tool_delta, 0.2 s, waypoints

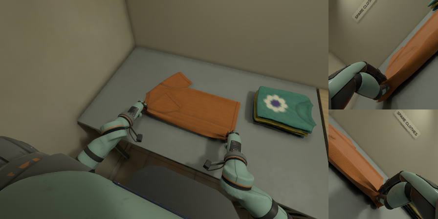R 233 562 206, 17 88 44, 34 -47 82, 0, tips 13 36 103, 17 48 105, 5 48 105. L -111 561 345, 17 88 44, -34 47 -82, 0, tips 13 -38 102, 18 -49 105, 4 -47 104. Base. Head 22 53. Camera 589, -3 85 53, 100 3 0

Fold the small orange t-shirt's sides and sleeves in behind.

R499495501500499500500t504530481i499475487m500488494 L500504502500500500500t505473482i498522489m500509495 B500500500
